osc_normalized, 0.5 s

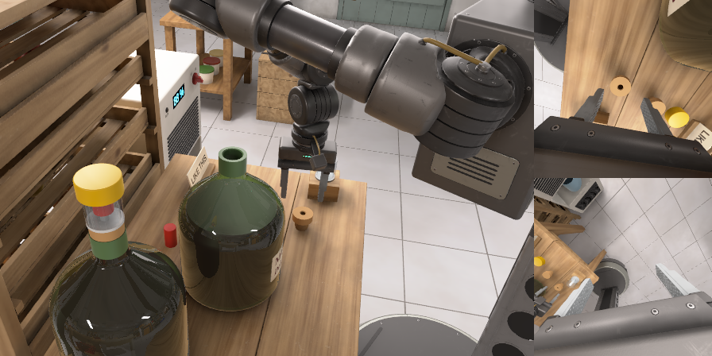R 513 -318 384, 0 0 -100, 0 -100 0, 110. L 350 146 90, 0 0 -100, 84 54 0, 66. Base. Camera -75 864 715, 48 -66 -58, -79 -61 5

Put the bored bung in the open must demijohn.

[0.000, 0.000, 0.000, 0.000, 0.000, 0.000, -1.00, -0.028, -0.008, -0.064, 0.008, 0.004, -0.029, -0.19, 0.000, 0.000, 0.000]
